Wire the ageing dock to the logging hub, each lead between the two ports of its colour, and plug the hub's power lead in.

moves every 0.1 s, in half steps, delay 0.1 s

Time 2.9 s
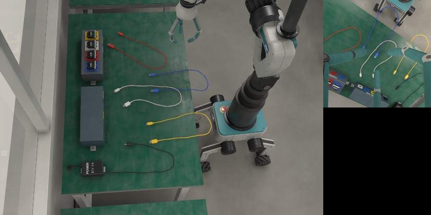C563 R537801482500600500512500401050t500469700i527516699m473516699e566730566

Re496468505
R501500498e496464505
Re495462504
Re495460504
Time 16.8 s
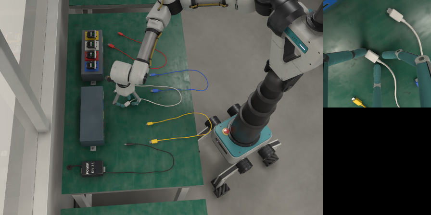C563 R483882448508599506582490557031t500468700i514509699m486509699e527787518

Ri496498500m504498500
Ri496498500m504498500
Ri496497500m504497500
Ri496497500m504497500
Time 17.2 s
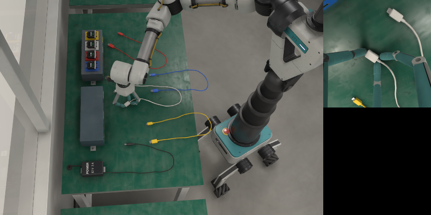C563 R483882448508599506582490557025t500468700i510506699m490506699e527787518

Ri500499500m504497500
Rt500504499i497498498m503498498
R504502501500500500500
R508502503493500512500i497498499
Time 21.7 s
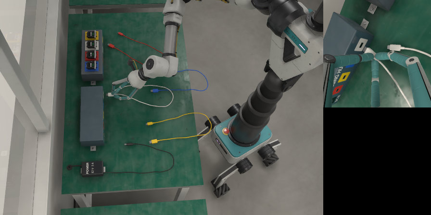C563 R467877455438579496578562506005t500486696i506499700m494499700e539795541

R497500500499502507500t500506498
R493502499500504513500
R488504499
R490500497501502508500
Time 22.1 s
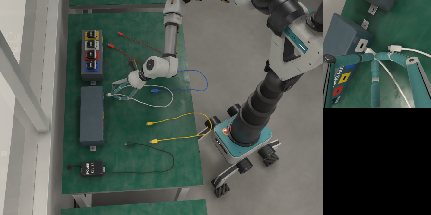C563 R466877455436577496577564505005t500486697i506499700m494499700e540796541

R487498497
R490496497
R491496498
hold
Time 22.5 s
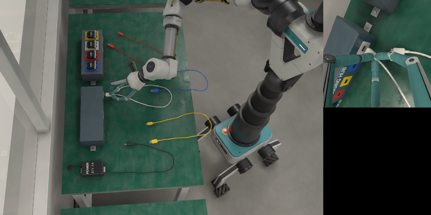C563 R464878455434575497575566505005t500486696i506499700m494499700e540798540

hold
hold
R496496499t500508498i475490489m525490489
R490496500t500511497i472488487m528488487
R486494499i471488486m529488486
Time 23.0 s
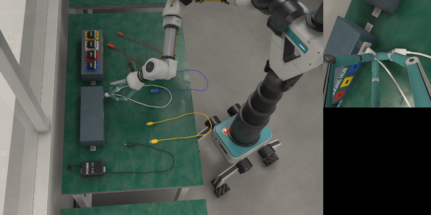C563 R464878455434575497575566505004t500487696i506499700m494499700e539798539

R481494498m529487486
R478494498t500510497
R477494497i470486485
R476494499m530485485
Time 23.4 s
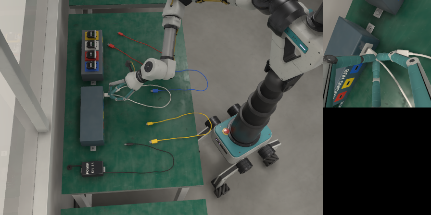C563 R462877454434575497575566505002t500490695i506501701m494501701e539797539

R477494500
hold
hold
R487498500
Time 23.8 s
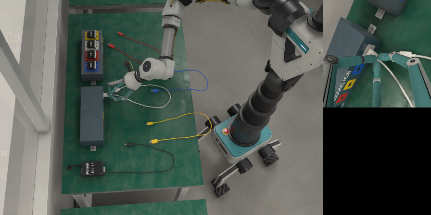C563 R461877454434575497575566505001t500493695i506503701m495503701e539797538

R497498500
R506500502
R514502501
R516500502
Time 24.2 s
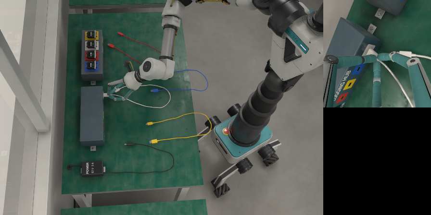C563 R461877454434575497575566505001t500492695i506502701m495502701e539797539

R513500503
hold
hold
R506500499i470487485
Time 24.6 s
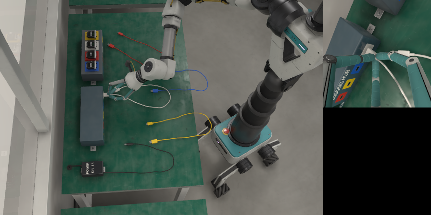C563 R462877455433575497574567505003t500488696i507499701m495499701e539798539

Rt500507499i478492490m520492490
Rt500501502i495502496m504502496
R504498501500500497500t500496503i506508498m493508498
R506486499501500493500t500495503i508509499m492509499
R510470500501500486500i508509500m491508501
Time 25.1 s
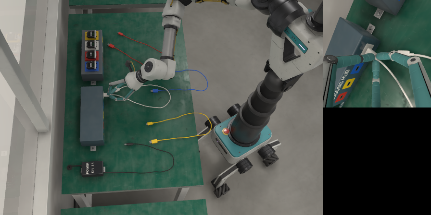C563 R462877455434575497574567505006t500488698i508502699m493502699e539798539

R519446502502500478500i504503501m496503501
R536430505502498471500t500497500i503501500m497501500
R561424509503496464500t500492500i506503500m494503500
R580430514505496458500t500487500i511506500m489506500
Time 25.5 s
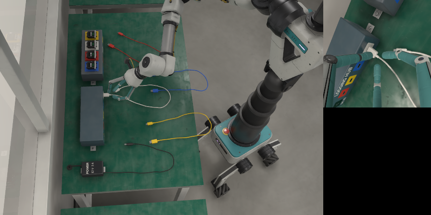C563 R465872455441581497581559505023t500483700i515509700m485509700e538793541

R592442515505496454500t500489500i510506500m489506500
R595456518505496451500
R595470518504496450500t500498500
R597482519504494450500
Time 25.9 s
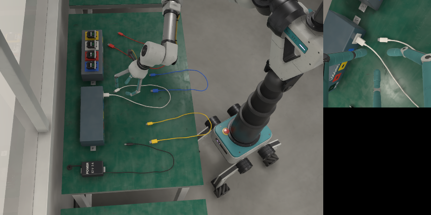C563 R479863458461592498592539508049t500469700i526515700m473515700e537785545

R598490517504494450500
R601502520505496448500
R607516519504496450500e501486506
R608532520504496452500
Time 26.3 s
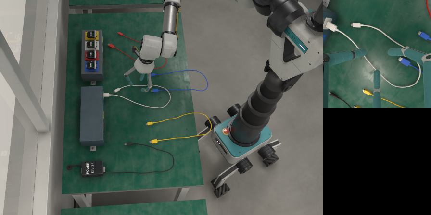C563 R496862461488599499599512512050t500469700i527516700m472516700e537781547

R598546517503496464500
R581556517503498477500
R554556512
R534548506
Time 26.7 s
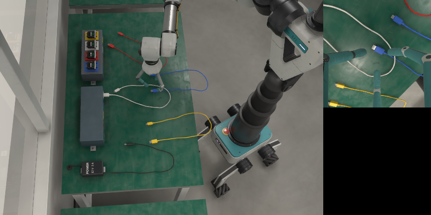C563 R512869464509600501599491514050t500469700i527516700m472516700e538781548

R519532502
R508516499
hold
hold
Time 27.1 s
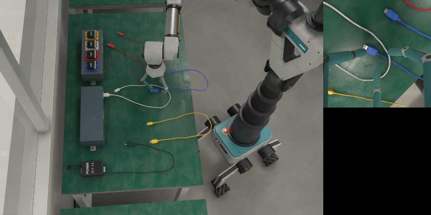C563 R516875465511599501598489513050t500469700i527516700m472516700e539784548

hold
R504494505501500493500
R506492512501500486500
R505494519504500475500
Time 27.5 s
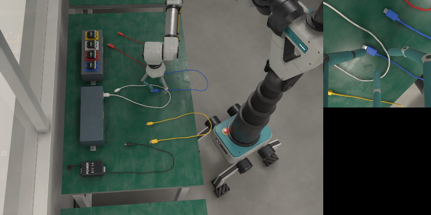C563 R517875466513599502598487514050t500469700i527516700m472516700e539784548

R507498520504500468500
R507508518505500464500
R506516515506500466500
R504524511503500477500
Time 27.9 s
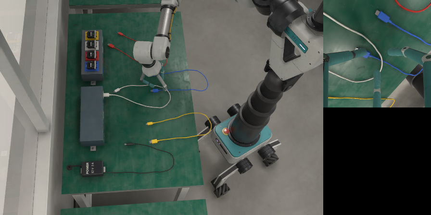C563 R518876469530595504595470513050t500469700i527516700m472516700e538784546

R505528509503500487500
R511522509
R518514509
R520504510500500500500
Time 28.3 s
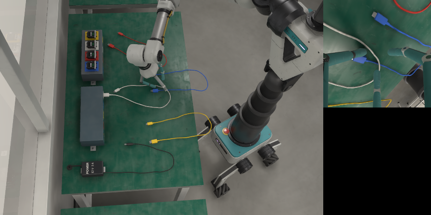C563 R520880471537593505592462512050t500469700i527516700m472516700e537786544

R523500513
R522498517
R520498520
R517498523
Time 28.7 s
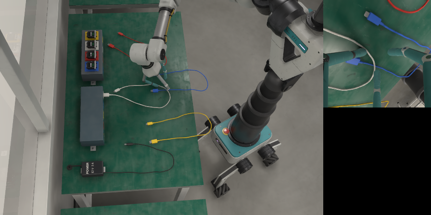C563 R523880473537593505592462513050t500469700i527516700m472516700e538786546

R518498526
R518498526t500499500
R516496525
R512488517500500503500
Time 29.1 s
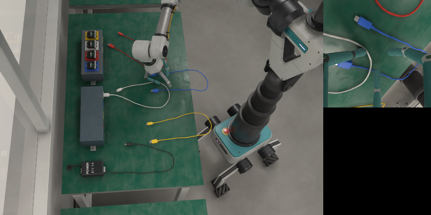C563 R525880477537593505592463513050t500468699i527516700m472516700e540784549

R505478504499500507500
R494470485499500514500
R486468469497500520500
R479474456496500528500t500501500
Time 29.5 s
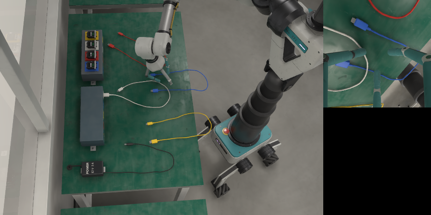C563 R524877477531595505594468513051t500468700i527516700m472516700e541782552

R474482449495500529500
R475488448496500528500
R477494454497500523500e491504485
R483496464498500519500
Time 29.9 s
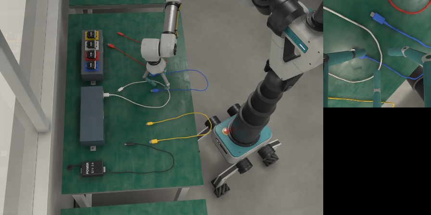C563 R519875469517598503598483513050t500469700i527516700m472516700e540783550

R488498473497500513500
R493498482
hold
hold
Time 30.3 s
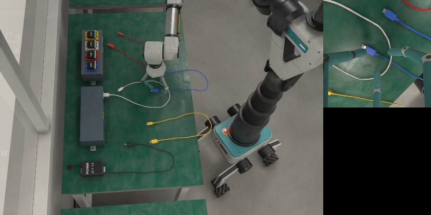C563 R517875465512599502598488513050t500469700i527516700m472516700e539784548

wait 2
R502502501
R502510501
R502518501
R501522498
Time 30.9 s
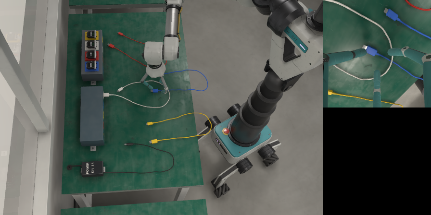C563 R517876465512599501598488514050t500469700i527516700m472516700e539784548

R501522498
R501520498
R503516500
R503514500500500503500
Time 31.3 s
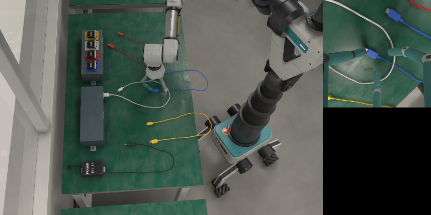C563 R516879465512599501598488513050t500469700i527516700m472516700e539785548

R503510500
R503508500
hold
hold
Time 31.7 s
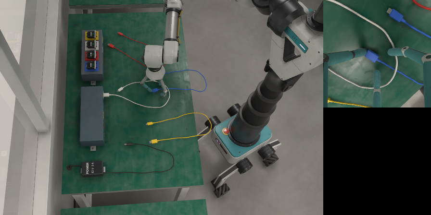C563 R516881465511599501599489513051t500468700i527516700m472516700e539786547

R506502499
Ri498498500m503499500
Rt500499500i496497500m504498500
Ri496497500m504498500
Ri495498500m504497500
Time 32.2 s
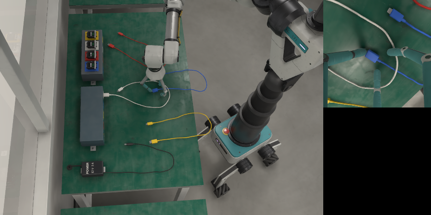C563 R516882465510599501599490513046t500468699i524514700m475514700e540786547

Ri495498500m504497500
Ri495498500m504497500
Ri496497500m504498500
Ri496497500m504498500
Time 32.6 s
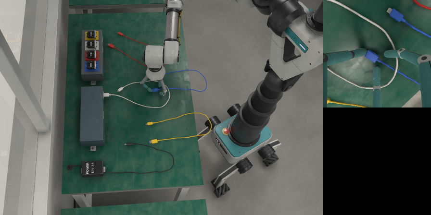C563 R516882465510599501599490513038t500467699i518511700m480511699e540786547

Ri496497500m504498500
Ri496498500m504498500
Ri496498500m504498500
Ri496498500m504498500
